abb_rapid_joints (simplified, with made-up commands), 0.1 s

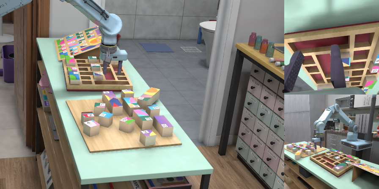R joints -1 52 23 81 -35 60 -94, 646 153 95, -1 5 -100, -97 -26 0, 48. Torso joints 485. Base. Camera 678 -1659 763, 6 92 -39, 99 -3 10
MoveAbsJ [-0.5,51.6,22.9,80.9,-34.9,59.9,-93.8], v10, fine, tool0;
g_MoveTo 48.4;
Set_torso [485.1];
Set_base [0.0,0.0,0.0];

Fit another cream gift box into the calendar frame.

MoveAbsJ [2.2,52.5,20.5,77.8,-38.1,62.5,-99.3], v400, fine, tool0;
Set_base [0.0,0.1,0.0];
